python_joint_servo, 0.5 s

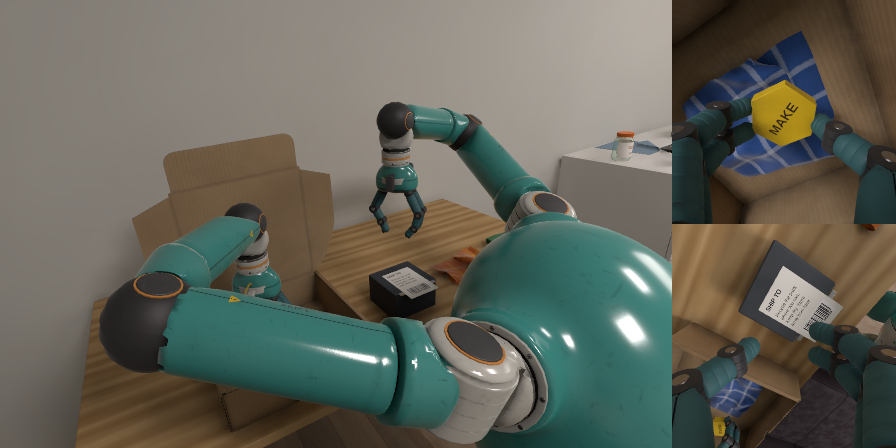R joints 140 74 -65 122 125 -102 -103, 365 -142 1009, 0 0 -100, -99 -14 0, 40, tips 0 -29 145, 12 28 146, -12 28 146. L joints 137 72 -93 109 -71 84 95, 494 170 885, 0 0 -100, 85 52 0, 45, tips 0 30 145, 12 -32 147, -12 -32 146. Torso joints 324. Base. Camera -6 556 1362, 57 -73 -39, -81 -58 -9
right.servo_j([2.440, 1.286, -1.139, 2.134, 2.188, -1.780, -1.789])
right.gripper.move(0.040)
right.move_thumb(0.000, -0.029, 0.145)
right.move_index(0.012, 0.028, 0.146)
right.move_middle(-0.012, 0.028, 0.146)
left.servo_j([2.394, 1.252, -1.627, 1.895, -1.236, 1.463, 1.657])
left.gripper.move(0.045)
left.move_thumb(0.000, 0.030, 0.145)
left.move_index(0.012, -0.032, 0.147)
left.move_middle(-0.012, -0.032, 0.146)
torso.move(0.324)
base.move(0.000, 0.000, 0.000)

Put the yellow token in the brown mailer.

right.gripper.move(0.041)
right.move_thumb(0.000, -0.030, 0.145)
right.move_index(0.012, 0.029, 0.146)
right.move_middle(-0.012, 0.029, 0.147)
left.servo_j([2.381, 1.227, -1.626, 1.927, -1.251, 1.438, 1.693])
left.gripper.move(0.030)
left.move_thumb(0.000, 0.015, 0.141)
left.move_index(0.012, -0.019, 0.144)
left.move_middle(-0.012, -0.018, 0.143)
